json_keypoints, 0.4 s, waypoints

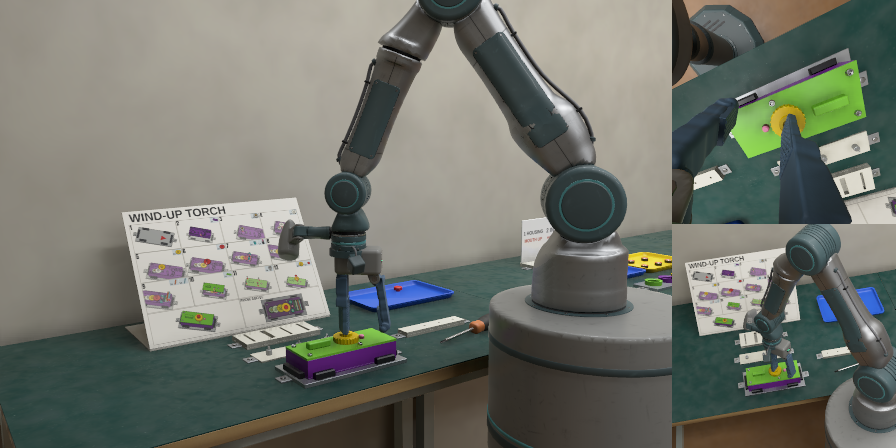R 347 239 875, 1 1 -100, 74 67 1, 56. Base. Camera -553 1026 1245, 76 -64 -15, -65 -76 -2
{"arm": {"points": [345.0, 238.2, 994.6, 318.6, 213.4, 874.1, 374.6, 264.3, 875.2]}, "base": [0.0, 0.0, 0.000]}

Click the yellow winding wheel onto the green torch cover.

{"arm": {"points": [346.0, 238.9, 995.1, 319.3, 213.7, 874.8, 375.3, 264.6, 875.5]}, "base": [0.1, -0.1, 0.000]}
